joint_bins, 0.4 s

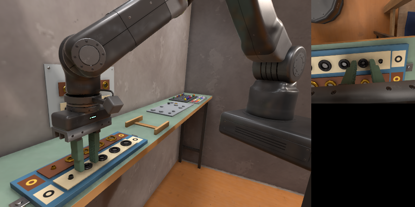R joints -89 62 66 0 52 58, 136 612 34, 1 0 -100, -53 85 -1, 28. Torso joints 494. Base. Camera -217 654 244, 83 -51 -22, -51 -86 5

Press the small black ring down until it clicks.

128 127 128 128 129 128 35 128 128 128 128
